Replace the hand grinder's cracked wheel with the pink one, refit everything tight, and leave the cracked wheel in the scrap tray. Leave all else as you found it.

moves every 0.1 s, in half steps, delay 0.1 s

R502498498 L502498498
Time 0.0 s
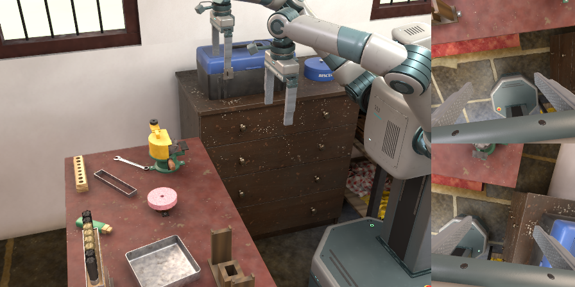C532 R501659653500600500469500595128e568618698 L541659549500600500469500595128e614607507

B503502502
B509506507
B518512513
B528518520
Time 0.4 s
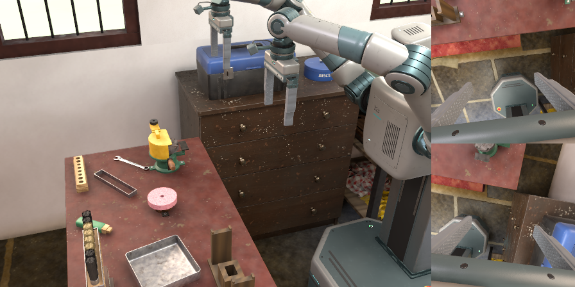C532 R499659649500600499468501595128e566618696 L541658546500600500468500595128e614607505

B536524526
B542529531
R504496498 B547532534
B551535537
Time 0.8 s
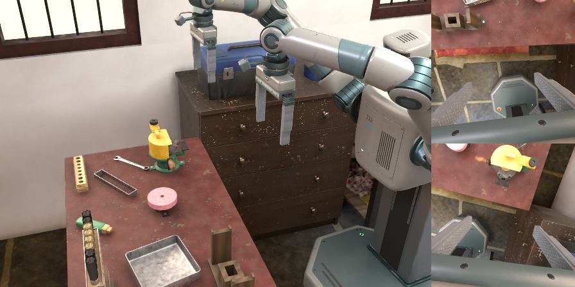C532 R483659618500600500460500592128e549618673 L534659518500600500460500592128e611608487

B553537539
B554537540
B553536540
B551535538
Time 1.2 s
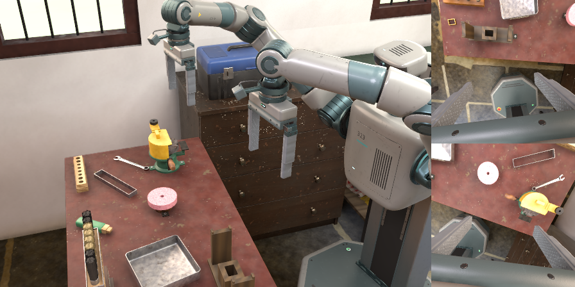C532 R466659573500600500450500587128e526618636 L528659480500600500450500586128e609607459

B547532535
B541528530
B534523525
B526517520
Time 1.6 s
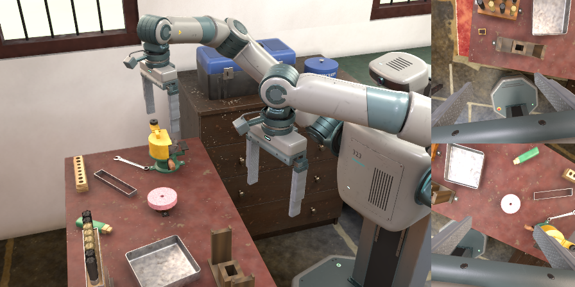C532 R457659534500600500442500581128e509618601 L528659447500600500441500581128e610607433

B518511514
B509506507
hold
L503498504
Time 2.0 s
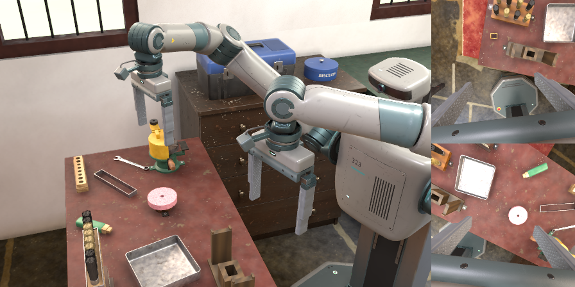C532 R454659520500600500439500579128e503618586 L528659436500600500439500579128e611607422

hold
hold
hold
hold
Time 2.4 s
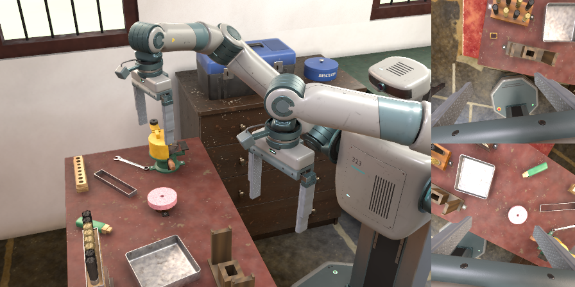C532 R454659521500600500439500579128e503618586 L528659437500600500439500579128e611607423

hold
hold
hold
hold
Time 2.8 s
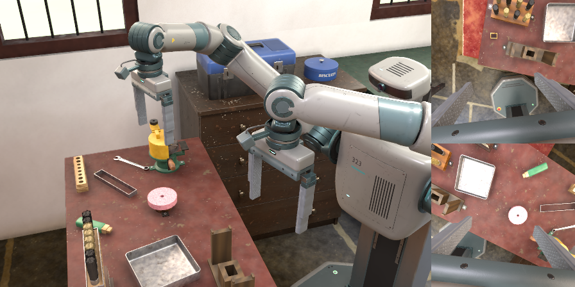C532 R455659521500600500439500579128e503618586 L528659437500600500439500579128e611607422

hold
R504494500 L504494500
R504484500e497490494 L504486500e494490499
R504472500e497476494 L504472500e494478499
R504456500e497460494 L504458500e494462499
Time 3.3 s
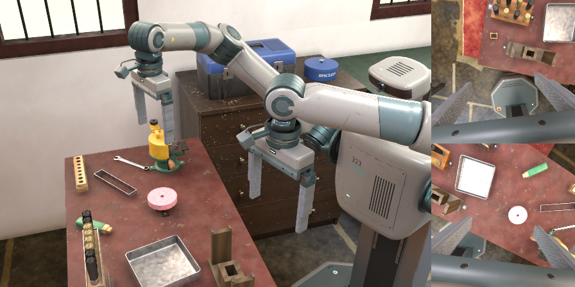C532 R454658521500600500439500579128e503617586 L528658437500600500439500579128e611607422

R504444498e499450492 L504446500e494452499
R504432498e499444490 L504434498e494446503
R504430498e499442488 L502430498e494446503
R502434500e499444490 L502434500e494446503
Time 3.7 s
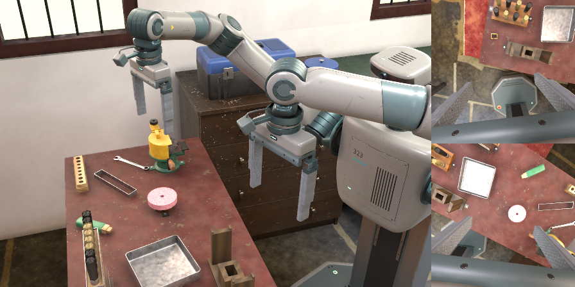C532 R455649521500600500439500579128e503610586 L528649437500600500439500579128e611600423

R502442500e497446494 L502442500e494448499
R502444500e497446496 L502444500e494448499
R504442500e497446494 L504442500e494446499
R504442500e497446496 L504442498e494448499
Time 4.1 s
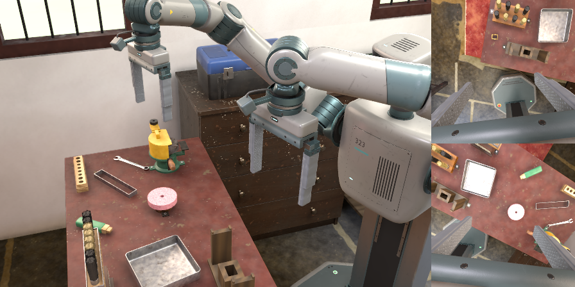C532 R454640521500600500439500579128e503601585 L528640437500600500439500579128e611591423

R504440500e497446494 L504442498e494448499
R504440500e497446494 L504442498e494448499
R504442498e497446494 L504444500e494448499
R504444498e497446494 L504444500e494448499
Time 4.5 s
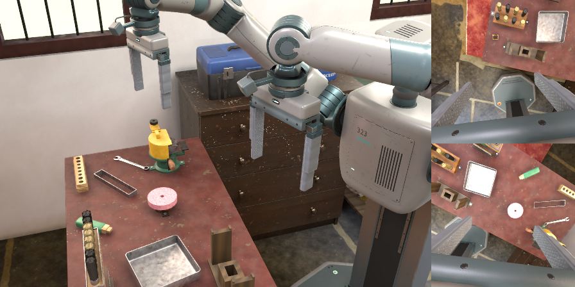C532 R454631521500600500439500579128e503592585 L528631437500600500439500579128e611582423

R504444498e497446494 L504444500e494448499
R504442500e497446494 L504442500e494448499
R504440500e497446494 L504442500e494448499
R504442500e497446494 L504444500e494448499
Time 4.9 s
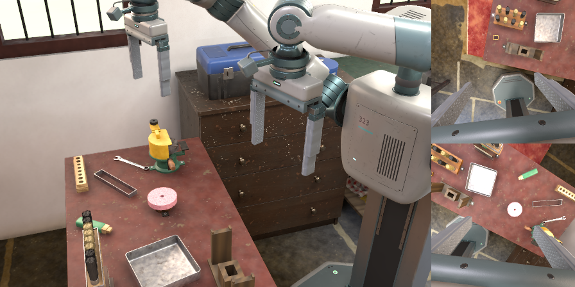C532 R454622521500600500439500579128e503583585 L528622437500600500439500579128e611573423

R504442500e497446494 L502444498e494448499
R504446500e497446494 L502446498e494448499
R504452498e496448498 L502452498e494448497
R504462498e496458498 L504464500e495458495
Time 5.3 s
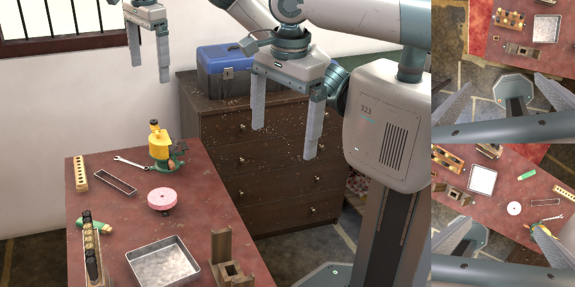C532 R454613521500600500439500579128e503575585 L528613437500600500439500579128e611564423

Re496474498 L504478500e497474496
R502488500
hold
hold
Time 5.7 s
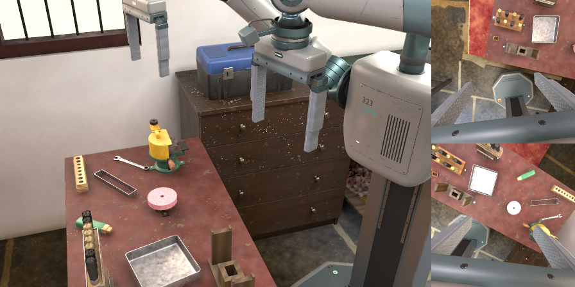C532 R454610521500600500439500579128e503569586 L528610437500600500439500579128e611559422

hold
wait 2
R504498500
R504502498500502500500
R502510498500504498500
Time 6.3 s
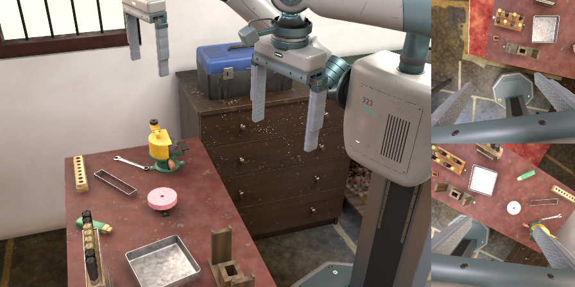C532 R454610521500600500439500579128e503569586 L528610437500600500439500579128e611558422

R500520496498506496500
R497528496499508494500e476528497
R495538495497510494500e470536498
R494546497497514492500e466544502
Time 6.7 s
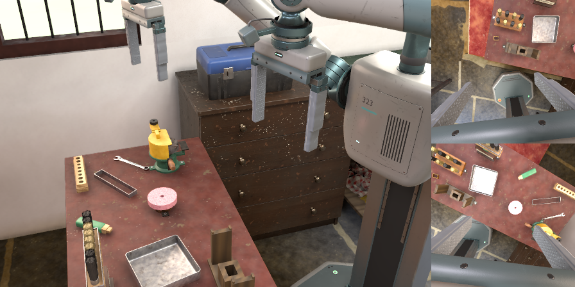C532 R454613520503600499441502581128e501571586 L528610437500600500439500579128e611558422

R494556497497516492500e463550504
R494562497497520490500e459556503
R492570499497522488500e459562507
R492576501498526486500e457568509
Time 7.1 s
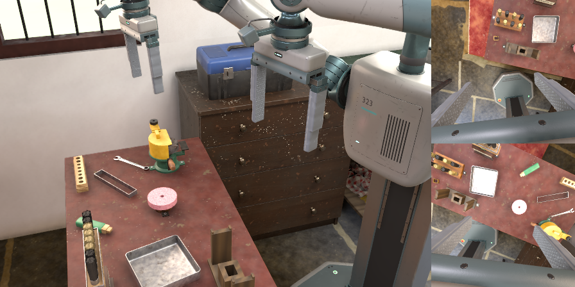C532 R452623520507600498449506586128e496578588 L528610437500600500439500579128e611559422

R492584503498530486500e456576513
R491588507498532486500e457582519
R492592513498536484500e461588523
R494596517498538484500e462592528
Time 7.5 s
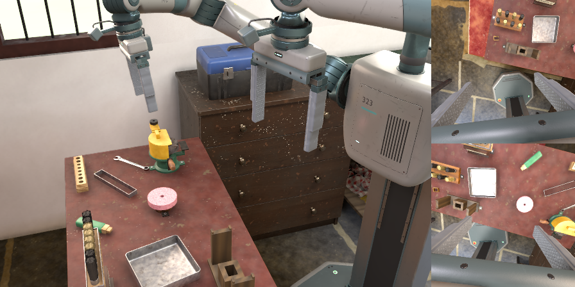C532 R450636520515599494464511593128e489589591 L528610437500600500439500579128e611558422

R493598523498542482500e466596532
R492600529500546482500e471598537
R494600535500550482500e477600543
R495600542502552482500e484600548
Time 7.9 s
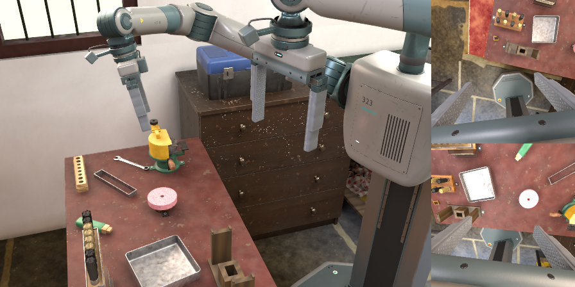C532 R449652524523597490488513598128e484603597 L528610437500600500439500579128e611558422

R496598550504556482500e491600555
R497596558504558482500e497600560
R496594568506560483500e504596565
R495590576508562485500e512588568
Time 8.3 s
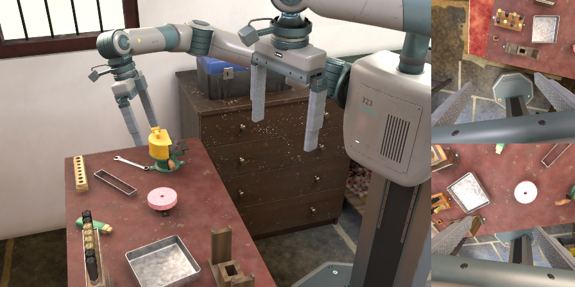C532 R447668532528595483519511597128e483619606 L528610437500600500439500579128e611558422

R496586582510564485500e520580571
R497580588512566487500e525574574
R499572595514568488500e531566576
R498564602515568490500e535556577
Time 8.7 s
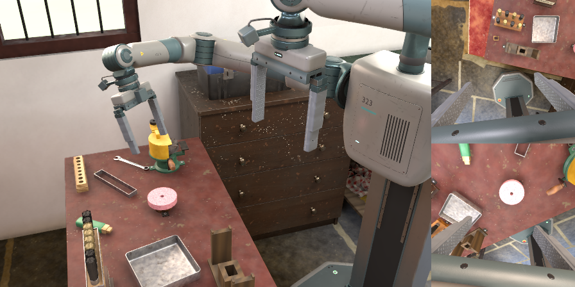C532 R446682545529593478553504585128e486633618 L528610437500600500439500579128e611558422

R499558607517568490500e541546576 Le492506503
R501550611519568492500e546536572
R501540611519566494500e548526570
R500532613521566496500e550516569
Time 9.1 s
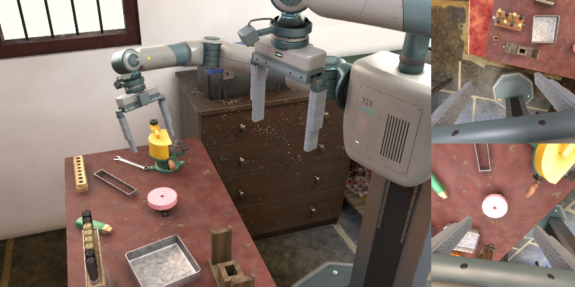C532 R446692561525594477580493559128e492641630 L528610437500600500439500579128e611559422

R502522613520564498500e550508567 Le492502503
R502514613520562498500e549498560
R503506609520558500500e550492554
R503500605522556503500
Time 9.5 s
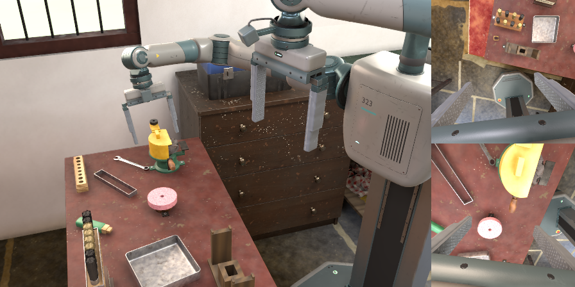C532 R446696579519596479595487527128e501642642 L528610437500600500439500579128e611559423

R504492599522554505500
R503486593519550506500 L504498498
R503480587519546506500e538476537
R502478579517542506500e535470530 Le494498501
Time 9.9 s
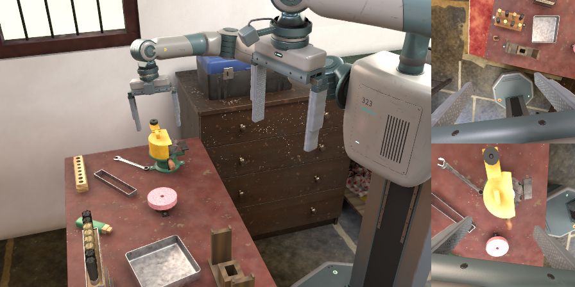C532 R446695595512598485599488497128e509640650 L528610437500600500439500579128e611559423

R503476571517540506500
R502474567517536508500
R502470563517536508500
R501468555515530510500
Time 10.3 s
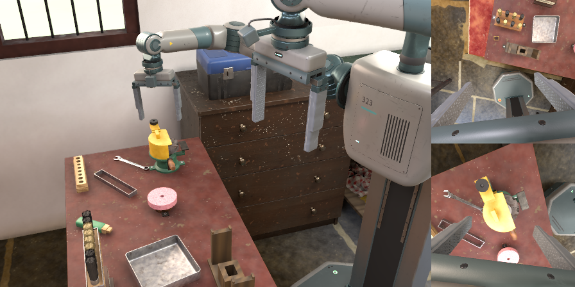C532 R446692606506599492597492476128e514635655 L528610437500600500439500579128e611558422

R503474541511524507500e517472510
R502476532509520507500
R501482526507516505500
R502484518505512505500
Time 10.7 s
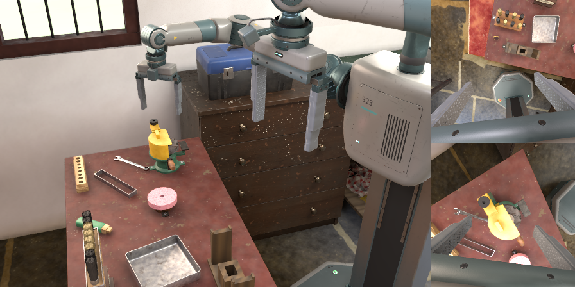C532 R446688613501600498593498463128e518630657 L528610437500600500439500579128e611558423

R503490512
hold
hold
R502496500
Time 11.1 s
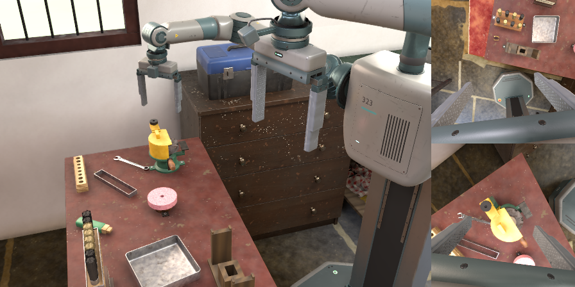C532 R446687615500600500591500459128e519628658 L528610437500600500439500579128e611558423

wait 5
R504496498
R506494499
hold
hold
hold
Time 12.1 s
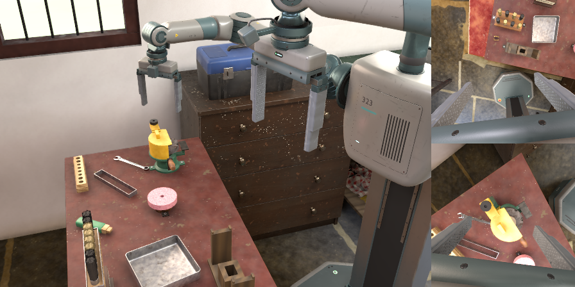C532 R446687614500600500591500459128e519628658 L528610437500600500439500579128e611558423

hold
R500502504500520500460 L521498492
R495508509500540500460 L543498481
R490516515500570500460 L573498467
R485522520500592500487 L596498453
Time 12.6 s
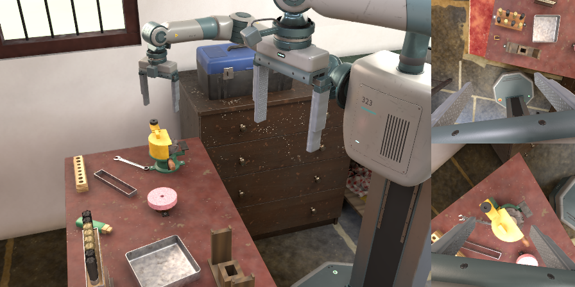C532 R446687615500600500588500452098e519628658 L530610436500600500439500579128e613558421

R481526524502610500500 L611498445e601500446
R479528526502618500500 L620498442e607502447
R477530525502620500500 L620498444e609506451
R477530527500620500500 L617500448e604512454
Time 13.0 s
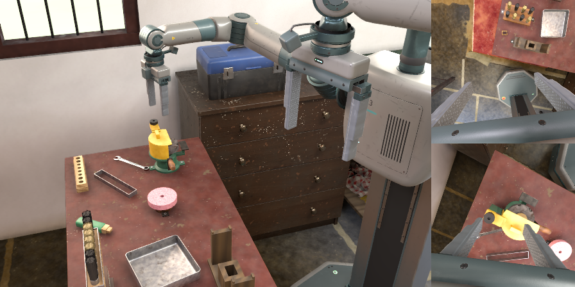C532 R443691618500600500550500413085e519629657 L546610428500600500439500579128e629558413

R477530527500620502500 L600500454e589514463
R479528526500616502500 L579500463
R483524522502600502500 L551498476
R486520518502580500500
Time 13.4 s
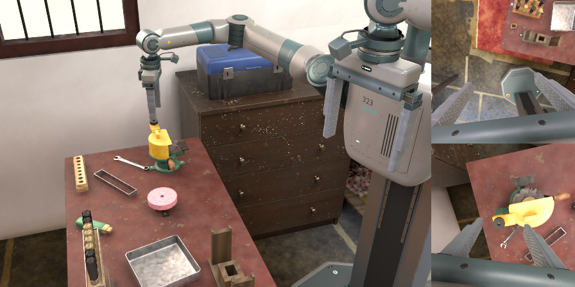C532 R439696623500600500487500401085e517630657 L562610420500600500439500579128e644560406

R491512511502550500500
hold
L504500500
hold
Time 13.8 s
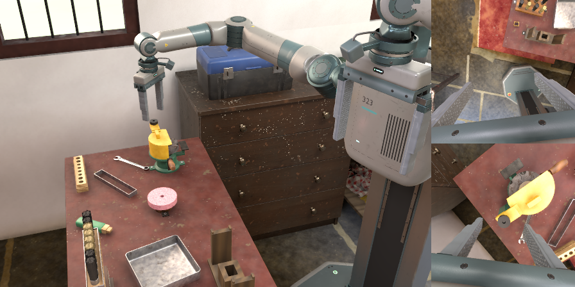C532 R437699625501600500454500411085e516631656 L564610419500600500439500579128e647560405

hold
hold
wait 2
L506498499
hold
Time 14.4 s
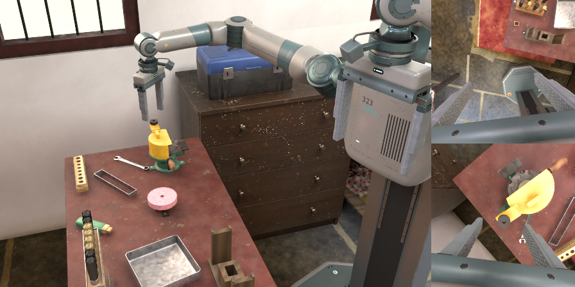C532 R437699625500600500453501412085e516631656 L564610419500600500439500579128e647560405

L506496499
hold
hold
hold
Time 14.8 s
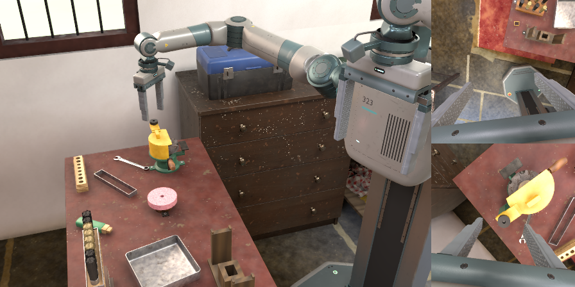C532 R437699625500600500453501412085e516631656 L565610418500600500439500579128e647560405

R504512500500502500462
R504528498
R504542498
R502548498
R502540500
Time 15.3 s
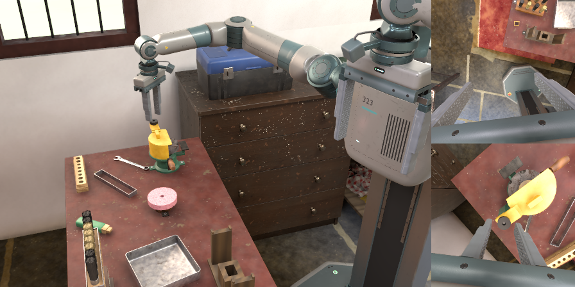C532 R437703625501600500452501412047e516632656 L565610419500600500439500579128e647560405

R502530500
hold
hold
hold
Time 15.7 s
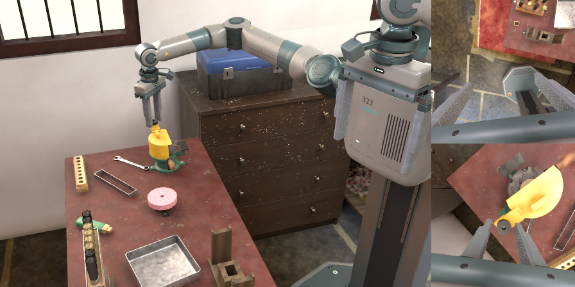C532 R437709625501600500452501412047e516632656 L565610419500600500439500579128e647560405

hold
R504498500500500502460
R504498500500500502460
R504498500500500500460
R504498502500500500490
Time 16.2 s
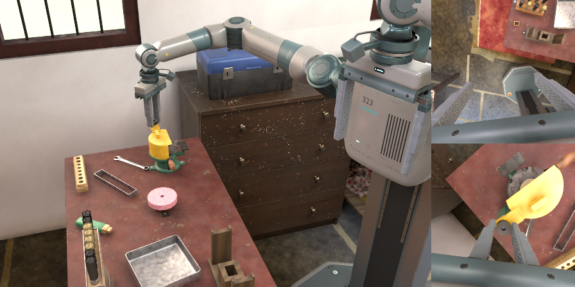C532 R437709625500600500452500412029e516632656 L565610418500600500439500579128e647560405

R504498500500500500490
R504498500500500500490
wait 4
R504498502500452500500
R504498502500404500500
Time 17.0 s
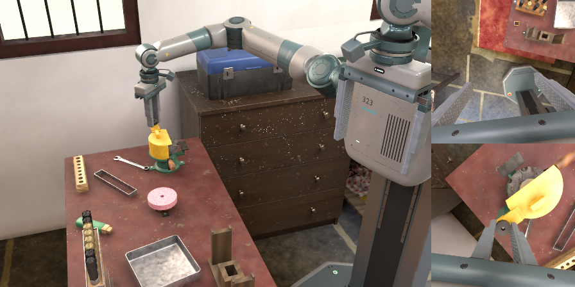C532 R437709625500600500453500412029e516632656 L565610418500600500439500579128e647560405

R504496502500366500500
R504496502500350500500
R504496502500344500500
R504496502500342500500
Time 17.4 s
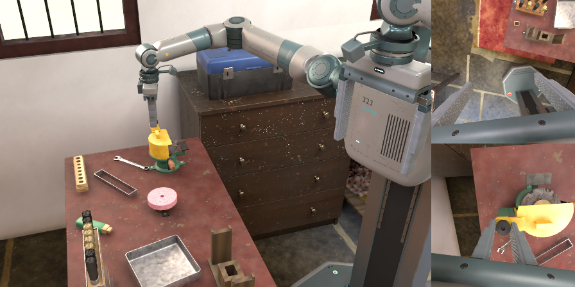C532 R437709624500600500519500402029e516632656 L565610418500600500439500579128e647560405

R504496502500342500500
R504496502500342500500
R504496502500342500500
R504496502500342500500
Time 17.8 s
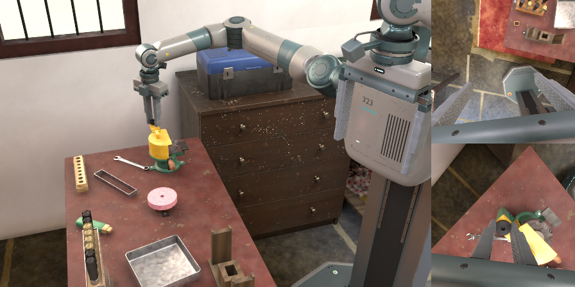C532 R437709624500600500586500450029e516632656 L565610418500600500439500579128e647560405

R503496504500342500500e498510500
R503496504500342500500
R503496504500340500500
R503496504500340500500
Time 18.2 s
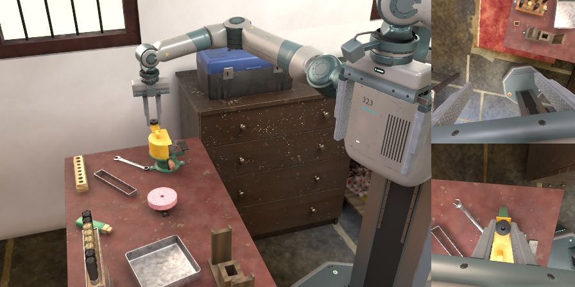C532 R437709624500600500595500532029e516632656 L565610418500600500439500579128e647560405

R503496504500342500500
R502496504500342500500
R502496502500342500500
R502496502500348500500
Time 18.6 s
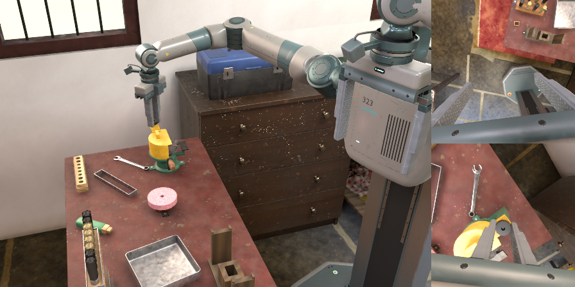C532 R437709624500600500538500593029e516632656 L565610418500600500439500579128e647560405

R502496502500388500500
L504500500
hold
hold
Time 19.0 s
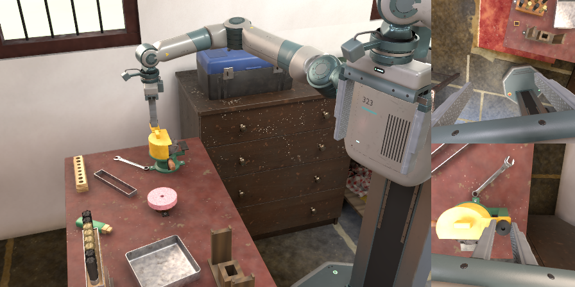C532 R437709624500600500482500598029e516632656 L565610419500600500439500579128e647560405

R502496502500496500500
hold
hold
R502496502500546500510
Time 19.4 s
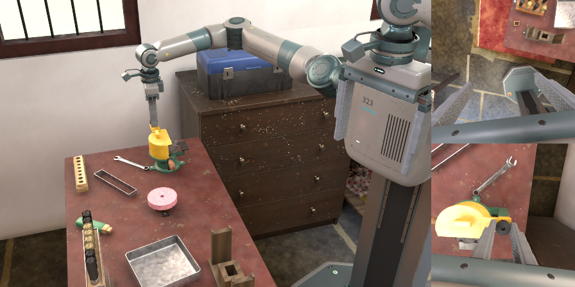C532 R437709624500600500479500598029e516632656 L565610419500600500439500579128e647560405

R502496502500592500500
R502496500500630500500
R502498498500646500500
R502498496500652500500
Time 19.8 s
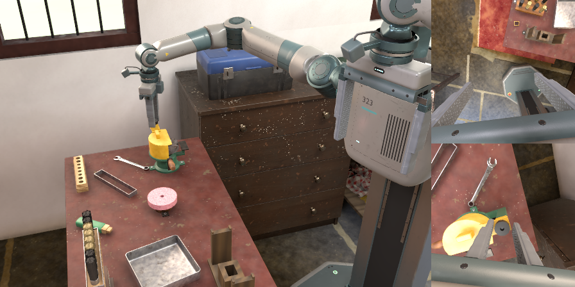C532 R437709625500600500526500597039e516632656 L565610419500600500439500579128e647561405

R502498496500654500500
R502496498500654502500
R502496498500654500500
R502496500500654500500e498510500
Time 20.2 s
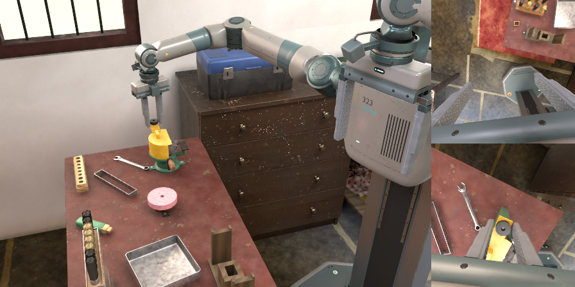C532 R437709624500600500589500546039e516632656 L565610419500600500439500579128e647561405

R502498500500654500500
R502498500500654500500
R502498500500654500500
R504496500500654500500
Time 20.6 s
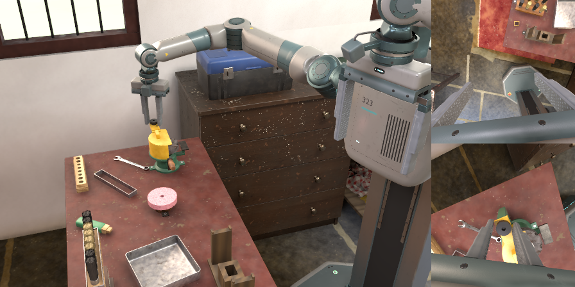C532 R437709624500600500594500465039e516633656 L565610419500600500439500579128e647561405

R504496498502654500500
R504496498502654500500
R502498498502654500500
R502498500500654502500
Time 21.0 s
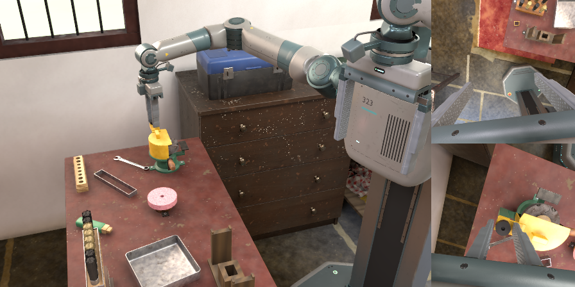C532 R437709624500600500536500407039e516633655 L565610419500600500439500579128e647561405

R502498500500654502500
R502496500500654502500
R502496500500654500500
R502496500500656500500
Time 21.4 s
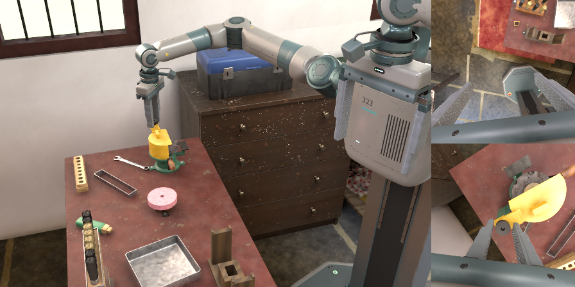C532 R437709624500600500455500411039e516632656 L565610419500600500439500579128e647561405

R502498500500656500500
R504498498500654500500
R504498500500654500500e496510500
R504496500500654500500
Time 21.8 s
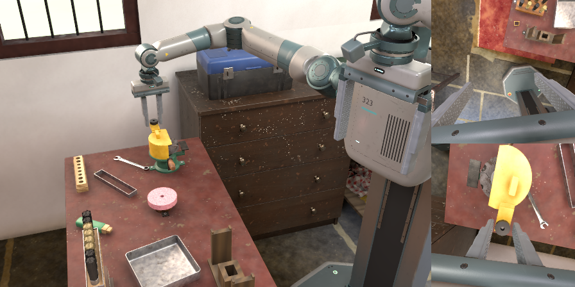C532 R437709624500600500403500474039e516632655 L565610419500600500439500579128e647561405

R502496498500654500500
R502496498500652500500
R504498498500622500500
R504498500500580500461
